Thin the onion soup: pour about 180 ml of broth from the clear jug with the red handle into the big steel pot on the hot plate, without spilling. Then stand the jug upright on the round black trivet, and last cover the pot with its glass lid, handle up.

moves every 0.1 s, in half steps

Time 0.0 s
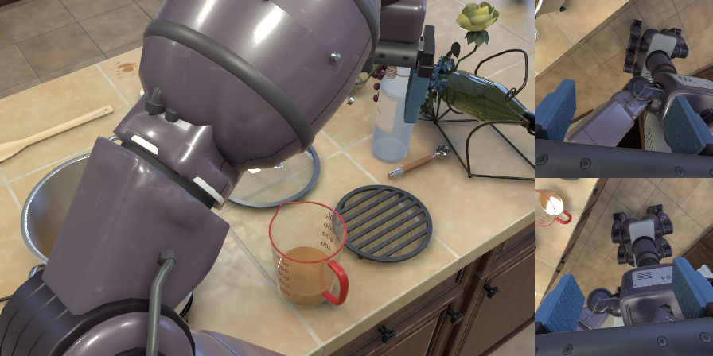C547 R582599375499600500598501480094e654578333 L515591354500600501598500480094e471588293

hold
R499502502 L499502502
Re501494498 L501502503e497492496
R501502503e501488494 L501502503e496482494
Re503480490 Le495474488
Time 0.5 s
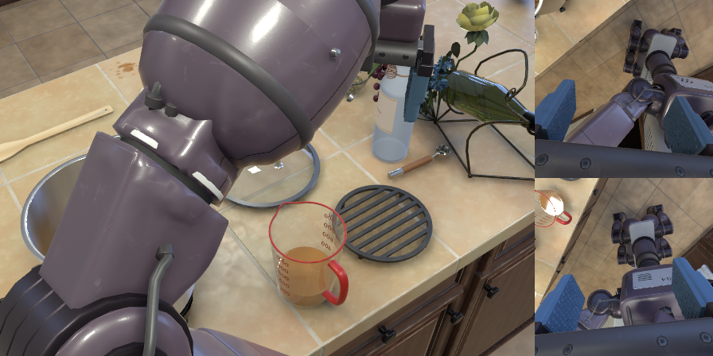C547 R582599375499600500598501480094e654577332 L515591355500600501598500480094e471587293

R501504498e503476490 Le494468486
Re502472487 L499504502e492464485
R501504503e501470489 L499504502e490462484
Re501468489 Le490460484
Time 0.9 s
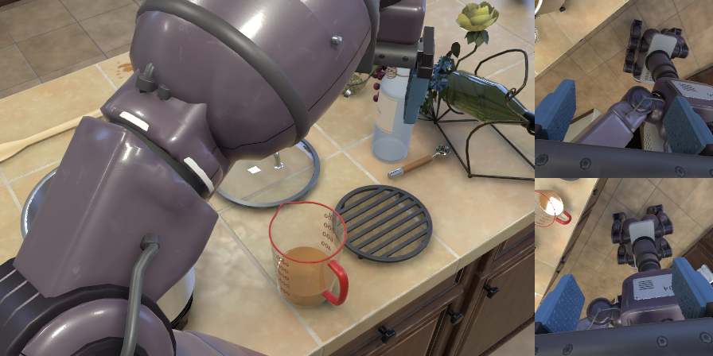C547 R582600375500600500598500480094e654571330 L515591354500600501598500480094e469580289

R500500500e501466489 Le492458485
R501500498e500468491 Le492460489
R500500500e501472494 L500500500e491466491
Re500476496 Le493472492
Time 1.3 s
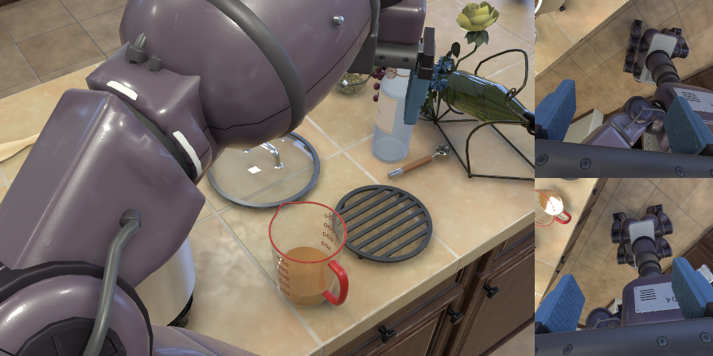C547 R582599375500600500598501480094e654565328 L515591354500600501598500480094e468572287

Re500482496 L500498500e496478494
R501498498 Le497486496
hold
R500498500
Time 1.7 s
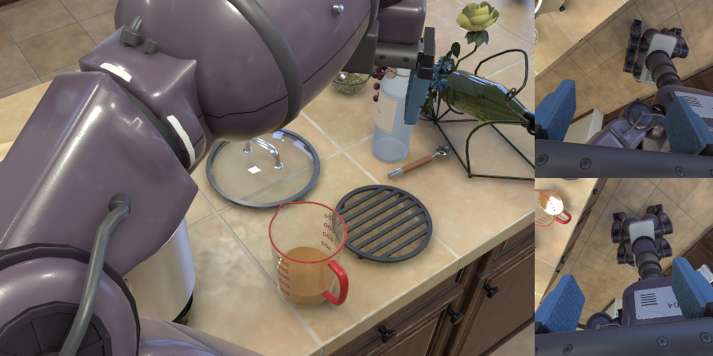C547 R582599375499600500598501480094e654562327 L515591354500600501598500480094e467568286

hold
hold
hold
hold
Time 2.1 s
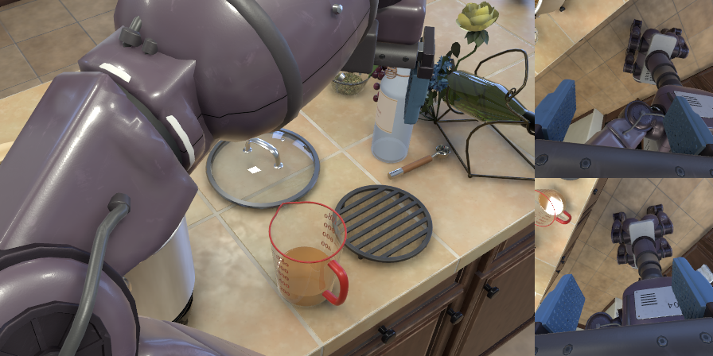C547 R582599375499600500598501480094e654562327 L515591354500600501598500480094e467568286

L497500501
L491506504500496500500
L483512507501490498500
L474520512502486496500
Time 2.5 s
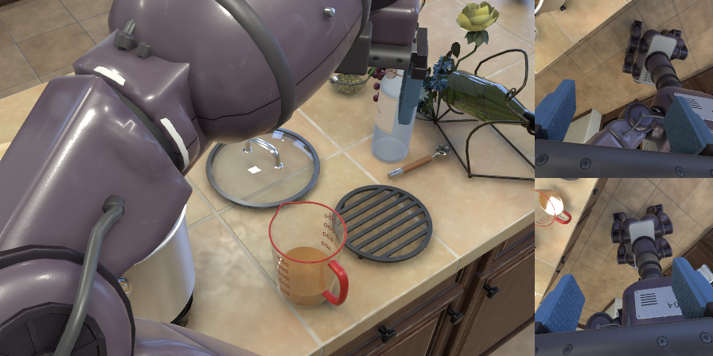C547 R582599375499600500598501480094e654562327 L514592355500600501599500483094e466569286

L465528516502482496500
L458536521502478496500e466528510
L453546526500474496500e460536513
L453556528500472496500e458542517
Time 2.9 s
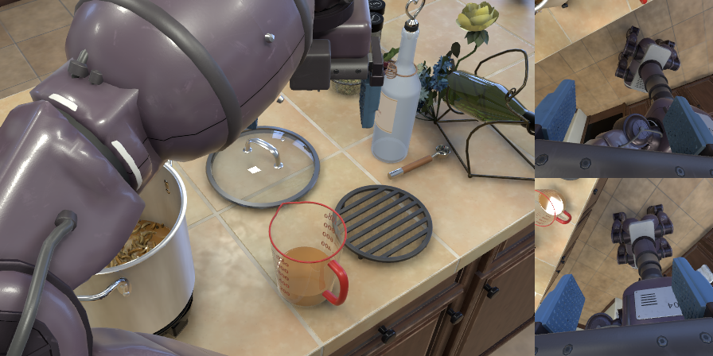C547 R582599375499600500598501480094e654562327 L505599359503600502600497499094e459575287

L453566530499470497500e457546519
L456576534499468497500e456550525
L462586535497468496500e455556531
L471594535497470496500e457560537
